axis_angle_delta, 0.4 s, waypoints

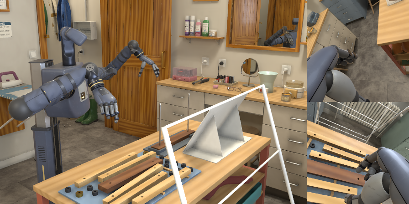R 404 -438 258, 10 9 -99, 70 -71 1, 33, tips 15 11 125, 15 75 126, 6 43 74, -10 40 66, -21 39 59. L 418 446 278, 0 0 -100, -100 0 0, 96, tips 15 12 123, 21 -106 124, 4 -106 125, -13 -107 122, -28 -104 102. Base. Camera 760 -1720 687, -14 96 -26, 99 14 0

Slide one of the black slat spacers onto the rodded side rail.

right position: -5.2 -5.8 -5.0; rotation: 0.25 -0.33 -0.91 14.2; gripper: 2.1; thumb: 0.0 1.2 -0.1; index: 0.1 -1.2 -0.2; middle: 0.0 0.0 -0.1; ring: 0.0 0.0 -0.1; little: 0.0 0.0 0.0
left position: -0.1 0.0 0.0; rotation: 0.34 -0.90 0.25 0.1
base: 0.0 0.0 0.0
